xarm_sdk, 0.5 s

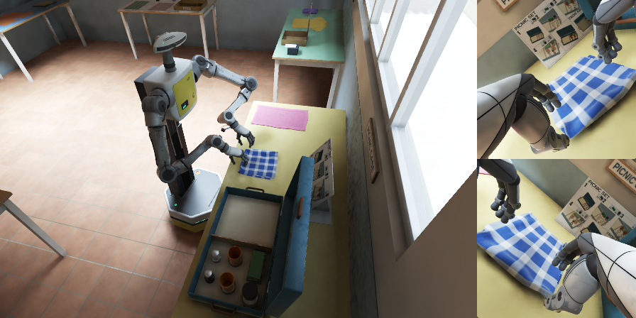R 498 -100 75, 12 4 -99, 95 28 13, 53, tips 13 16 134, 25 86 135, 6 86 135, -11 86 131. L 475 67 75, 13 0 -99, -99 1 -13, 51, tips 13 -17 134, 25 -84 135, 6 -85 136, -12 -85 132. Base. Camera 1010 -1189 1326, -30 63 -71, 92 38 -5
right.set_servo_cartesian([498.0, -99.5, 75.0, 172.5, -0.5, 106.7])
right.set_gripper_position(437)
right.move_thumb(12.9, 16.1, 133.9)
right.move_index(24.8, 85.5, 135.3)
right.move_middle(6.4, 85.8, 135.1)
right.move_ring(-11.4, 86.1, 131.4)
left.set_servo_cartesian([474.9, 67.0, 75.0, -172.6, 0.1, -90.6])
left.set_gripper_position(418)
left.move_thumb(13.1, -17.4, 134.2)
left.move_index(24.6, -84.5, 135.2)
left.move_middle(6.2, -84.7, 135.6)
left.move_ring(-11.7, -85.2, 131.6)
base.move(0.0, 0.0, 0.0)

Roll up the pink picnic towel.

right.set_servo_cartesian([496.4, -99.3, 112.9, 179.8, -0.1, 106.9])
right.set_gripper_position(489)
right.move_thumb(12.1, 12.9, 133.8)
right.move_index(24.8, 88.7, 135.3)
right.move_middle(6.4, 88.9, 135.1)
right.move_ring(-11.4, 89.3, 131.4)
left.set_servo_cartesian([473.3, 66.7, 111.9, -179.7, 0.6, -90.6])
left.set_gripper_position(485)
left.move_thumb(12.7, -12.8, 134.1)
left.move_index(24.6, -89.1, 135.3)
left.move_middle(6.2, -88.2, 135.5)
left.move_ring(-11.7, -89.8, 131.6)
base.move(-0.2, -0.1, 0.0)
